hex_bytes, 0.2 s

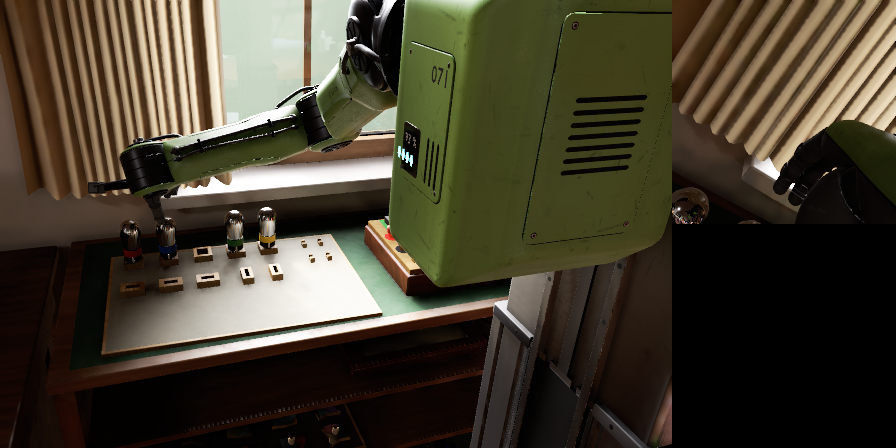R -310 427 972, -5 90 42, -15 -43 89, 47, tips 15 16 124, 24 78 126, 6 78 126, -10 40 66. Base. Camera 569, 1 43 91, 100 -3 0

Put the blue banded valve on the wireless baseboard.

80380889E8398137E2814800800800800800800800800800800800800800800800
